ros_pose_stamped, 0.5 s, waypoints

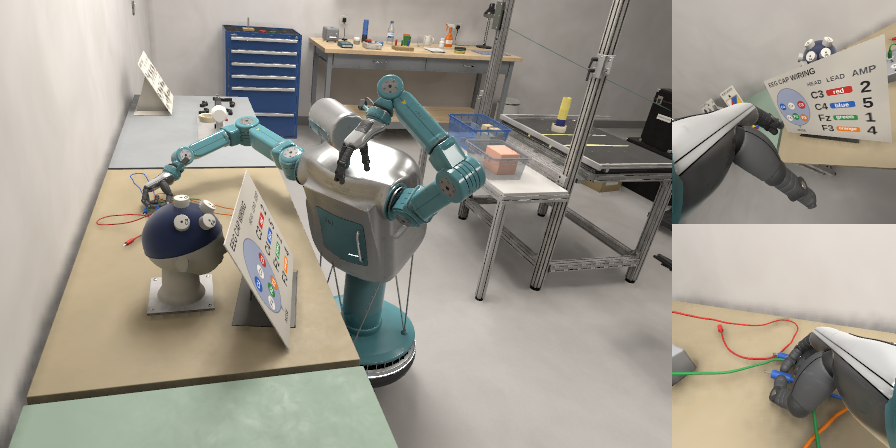R 555 -509 7, 34 60 -72, 87 -49 0, 2, tips 18 33 107, 18 56 109, 7 44 69. L 428 194 327, 0 0 -100, -100 0 0, 96, tips 15 12 123, 21 -106 124, 4 -106 125. Base. Camera 1441 915 793, -72 -54 -45, -63 77 8
right_pose: {position: {x: 0.5554, y: -0.5093, z: 0.0071}, orientation: {x: -0.802, y: -0.467, z: -0.323, w: 0.188}}
right_gripper: {position: 0.0017}
right_thumb: {thumb_x: 0.0177, thumb_y: 0.0334, thumb_z: 0.1069}
right_index: {index_x: 0.0184, index_y: 0.0559, index_z: 0.1090}
right_middle: {middle_x: 0.0067, middle_y: 0.0442, middle_z: 0.0689}
left_pose: {position: {x: 0.4284, y: 0.1941, z: 0.3266}, orientation: {x: -0.707, y: 0.707, z: 0.000, w: 0.000}}
left_gripper: {position: 0.0960}
left_thumb: {thumb_x: 0.0152, thumb_y: 0.0120, thumb_z: 0.1231}
left_index: {index_x: 0.0212, index_y: -0.1057, index_z: 0.1242}
left_middle: {middle_x: 0.0041, middle_y: -0.1062, middle_z: 0.1253}
base: {forward: 0.0000, left: 0.0000, turn_left: 0.000}

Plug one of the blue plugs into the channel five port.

right_pose: {position: {x: 0.5555, y: -0.5096, z: 0.0409}, orientation: {x: -0.802, y: -0.467, z: -0.323, w: 0.188}}
right_gripper: {position: 0.0005}
right_thumb: {thumb_x: 0.0175, thumb_y: 0.0380, thumb_z: 0.1040}
right_index: {index_x: 0.0196, index_y: 0.0496, index_z: 0.1057}
right_middle: {middle_x: 0.0068, middle_y: 0.0443, middle_z: 0.0642}
left_pose: {position: {x: 0.4284, y: 0.1942, z: 0.3264}, orientation: {x: -0.707, y: 0.707, z: 0.001, w: 0.000}}
base: {forward: 0.0000, left: -0.0002, turn_left: 0.000}
